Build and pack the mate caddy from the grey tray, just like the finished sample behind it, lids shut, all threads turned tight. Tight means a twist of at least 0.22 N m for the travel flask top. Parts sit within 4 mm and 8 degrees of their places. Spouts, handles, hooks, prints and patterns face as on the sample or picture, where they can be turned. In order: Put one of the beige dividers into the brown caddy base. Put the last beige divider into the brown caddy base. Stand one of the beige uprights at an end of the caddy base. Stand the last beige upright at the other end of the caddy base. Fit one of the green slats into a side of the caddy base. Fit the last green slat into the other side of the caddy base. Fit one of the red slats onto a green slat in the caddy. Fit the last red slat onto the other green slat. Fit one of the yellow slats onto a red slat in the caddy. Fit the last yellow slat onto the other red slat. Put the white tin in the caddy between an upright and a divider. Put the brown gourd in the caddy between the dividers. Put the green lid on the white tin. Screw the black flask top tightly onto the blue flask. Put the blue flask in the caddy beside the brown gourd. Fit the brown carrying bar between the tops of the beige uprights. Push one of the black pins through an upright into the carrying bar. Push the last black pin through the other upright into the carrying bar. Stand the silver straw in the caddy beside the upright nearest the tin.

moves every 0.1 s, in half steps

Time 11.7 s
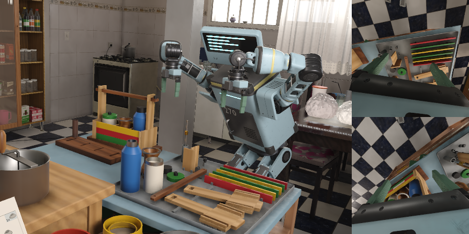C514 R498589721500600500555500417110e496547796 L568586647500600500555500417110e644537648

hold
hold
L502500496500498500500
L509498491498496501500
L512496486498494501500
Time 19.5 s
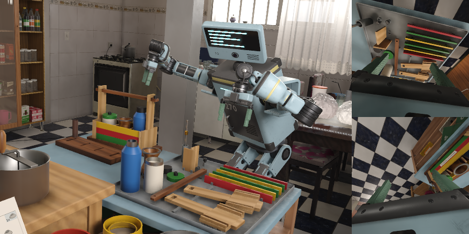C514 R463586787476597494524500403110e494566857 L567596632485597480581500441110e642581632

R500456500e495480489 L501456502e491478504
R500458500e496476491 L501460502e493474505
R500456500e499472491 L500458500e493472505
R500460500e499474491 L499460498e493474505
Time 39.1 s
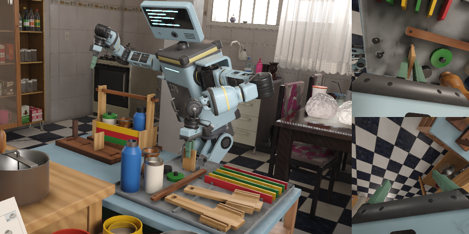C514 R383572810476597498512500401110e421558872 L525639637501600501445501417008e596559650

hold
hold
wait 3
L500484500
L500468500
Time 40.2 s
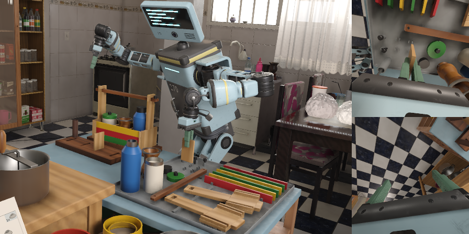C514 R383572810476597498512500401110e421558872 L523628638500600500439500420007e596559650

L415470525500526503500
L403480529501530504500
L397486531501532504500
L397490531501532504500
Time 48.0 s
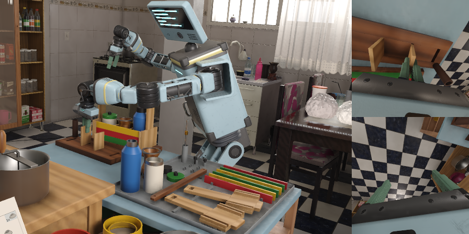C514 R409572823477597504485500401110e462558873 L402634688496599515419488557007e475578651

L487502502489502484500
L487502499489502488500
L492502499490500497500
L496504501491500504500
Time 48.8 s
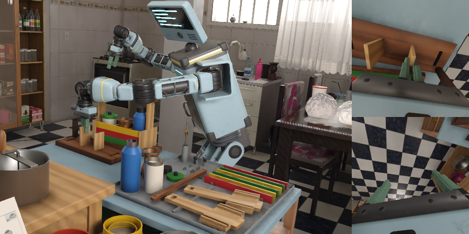C514 R409572823476597504486500401110e461558873 L401636690501600501419500559007e471577659

L502514506497500502500
hold
hold
L501504502501500502500
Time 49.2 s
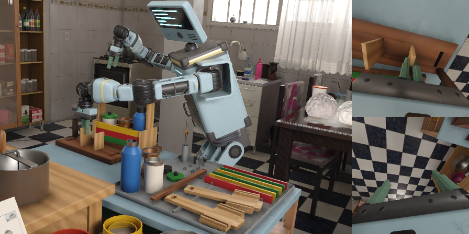C514 R409572823477597504486500401110e461558873 L401637690500600499419500558007e471577660

hold
hold
L500510503
L501518502500500500500
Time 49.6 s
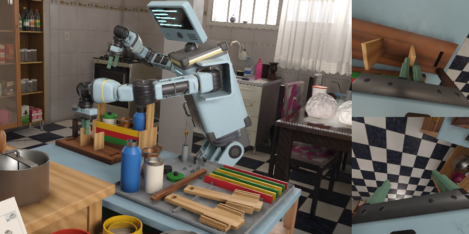C514 R409572823476597504485500401110e461558873 L401637690500600499419500558007e471577659

L501522502
L503522500
L503518500
hold
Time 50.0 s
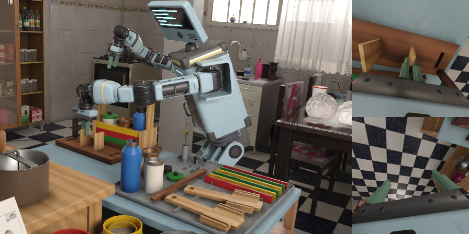C514 R409572823476597504486500401110e461558873 L401639690499600500419500558007e471578659

L501512502
L501504502
hold
L501502502
hold
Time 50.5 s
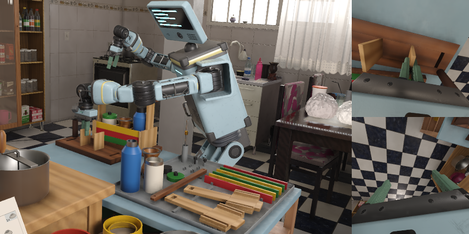C514 R409572823477597504485500401110e461558873 L401639690499600499419500558007e471578659

hold
L501504502500500500517
hold
hold
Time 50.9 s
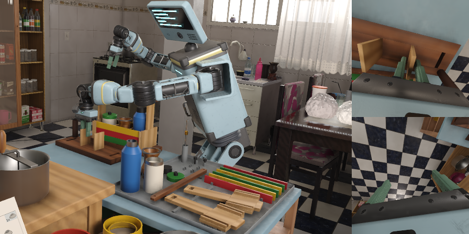C514 R409572823477597504485500401110e461558873 L401639691500600499419500558024e471579659

L498498501
hold
hold
hold
L500484500500500500540
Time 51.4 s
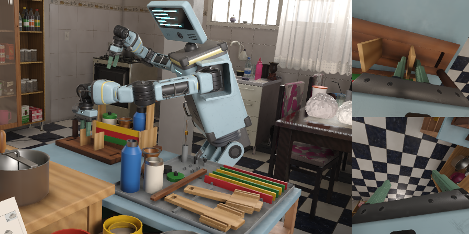C514 R409572823476597504486500401110e461558873 L401639691499600499419500558024e471578660

L500464500500500500540e498476494
L500444500500500500540e497466492
L502434499500498500500e499464491
L511438495498492501500
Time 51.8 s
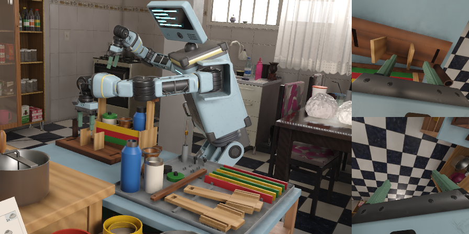C514 R409572823477597504486500401110e461558873 L401630691499600499419500558070e471572658

L525448487495484503500
L551462472491476504500
L574470455489472505500
L587478443489470505500
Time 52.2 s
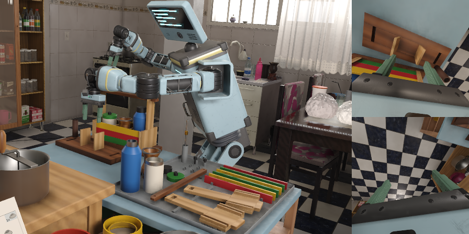C514 R409572823477597504486500401110e462558873 L411619685496600493410500544074e477568646

L589484435489470505500
L587488432488470504500e561488430
L585492430488470501500e564486435
L584494429488472501500
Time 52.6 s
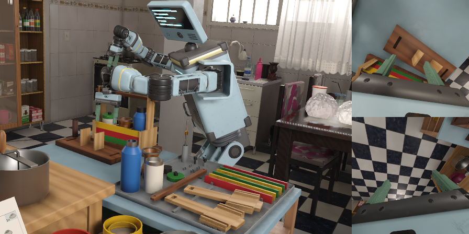C514 R409572823477597504486500401110e462558873 L430616670495598483403499523074e491566629

L585496426488472501500
L584494424488472501500
L584496424489474498500
L584498424489474498500
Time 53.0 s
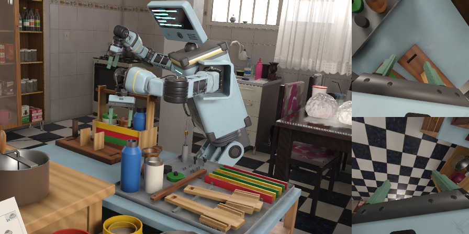C514 R409572823477597504486500401110e462558873 L449615654499597474400499502074e508565618

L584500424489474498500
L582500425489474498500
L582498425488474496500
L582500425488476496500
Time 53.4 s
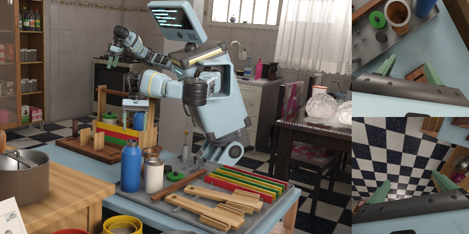C514 R409572823477597504486500401110e462558873 L467615638506594466402500482074e526565611

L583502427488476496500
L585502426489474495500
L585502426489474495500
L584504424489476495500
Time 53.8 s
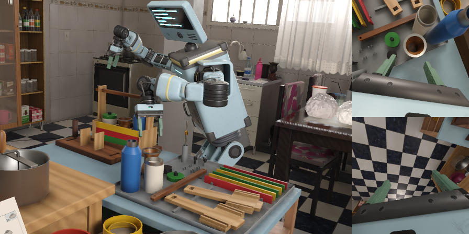C514 R409572823477597504486500401110e462558873 L486616621515591460407500464074e546564608

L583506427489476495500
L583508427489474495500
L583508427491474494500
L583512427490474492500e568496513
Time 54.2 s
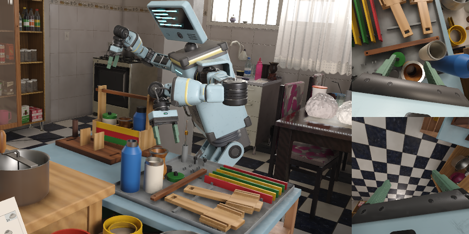C514 R409572823477597504486500401110e462558873 L504617605526587458415500447074e564562610

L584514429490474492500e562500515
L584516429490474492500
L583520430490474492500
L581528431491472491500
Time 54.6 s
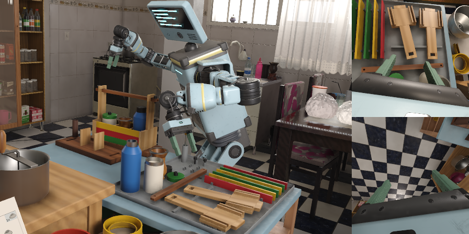C514 R409572823477597504486500401110e462558873 L522621590539582459428500431074e576561614

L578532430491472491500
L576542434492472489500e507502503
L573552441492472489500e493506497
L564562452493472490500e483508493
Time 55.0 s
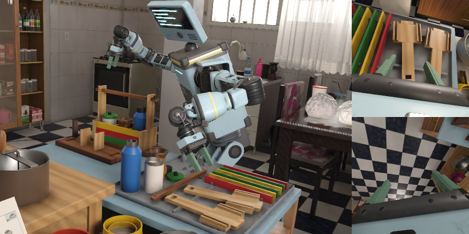C514 R409572823476597504486500401110e462558873 L539631575554576465445501417074e578560614

L559570466493472490500
L543562482494478492500
L531548495497486492500
L516526501498492497500
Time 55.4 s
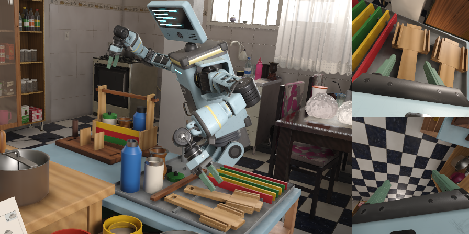C514 R409572823477597504486500401110e462558873 L549644571565571472460501409074e572562612

hold
hold
hold
hold
L505506497
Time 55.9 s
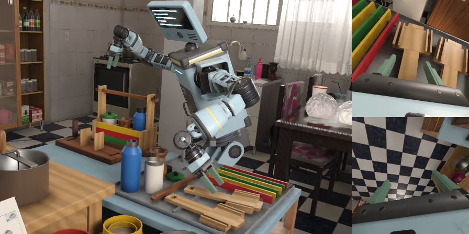C514 R409572823477597504485500401110e462558873 L550645571565571472461500408074e572562612

L510514493
L516524491501500502500
L522528489
L524528488
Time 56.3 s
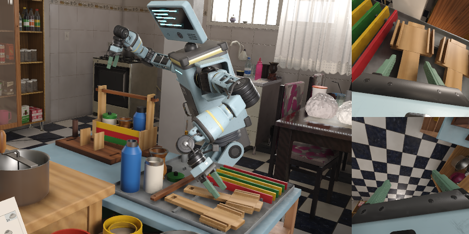C514 R409572823477597504486500401110e462558873 L553649569565571473461500408074e571563612

L522524489
L517520493
L511514495
L506506498
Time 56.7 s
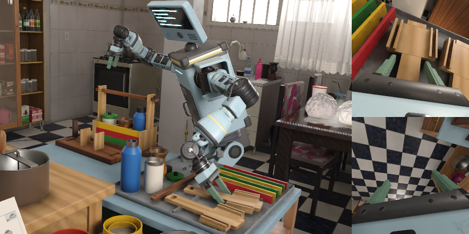C514 R409572823477597504486500401110e462558873 L557654567565571473461500408074e570563612

L502502499
L500500500
hold
L500500500500500500460
L500500500500500500460
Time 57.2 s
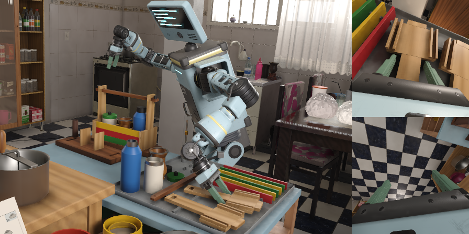C514 R409572823477597504485500401110e462558873 L557654567565571473461500408066e570563612

L500500500500500500460
L500500500500500500460
L500500500500500500490
L500500500500500500490
L500500500500500500490
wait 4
L500484500
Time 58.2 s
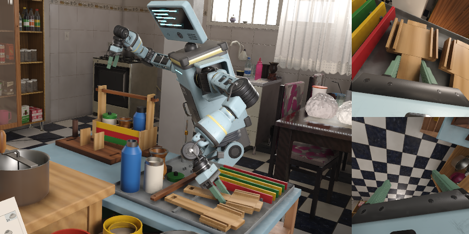C514 R409572823477597504486500401110e462558873 L557654567565571473461500408050e570563612

L498468501
L498448504501502504500e542488515
L492432510504502509500e557488521
L484424529506502515500
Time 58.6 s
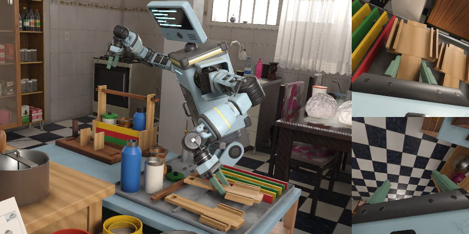C514 R409572823477597504486501401110e461558873 L556644568561574473460500408050e579561615

L470426551505504518500
L456434565507504520500
L444440574508504521500
L439448577508504521500e518504512
